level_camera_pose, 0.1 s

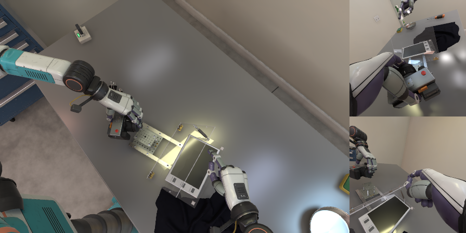R 55 681 87, -44 82 37, 13 -35 93, 0, tips 33 78 94, 29 110 115, 5 29 74, -8 26 69, -19 29 65. L -232 737 272, -4 97 -26, -99 0 15, 87, tips 15 4 123, 22 -101 120, 4 -95 123, -12 -96 120, -28 -95 102. Camera 886, -7 93 36, 100 8 0
R514670272456582537513465593000t500500500i500500500m500500500r500500500l500500500 L442684318496597474401500515087t500500500i500500500m500500500r500500500l500500500

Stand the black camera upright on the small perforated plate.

Rt501500500l501500500 L449684314492597475405500530072t502453493i498519504m500514500r500506501
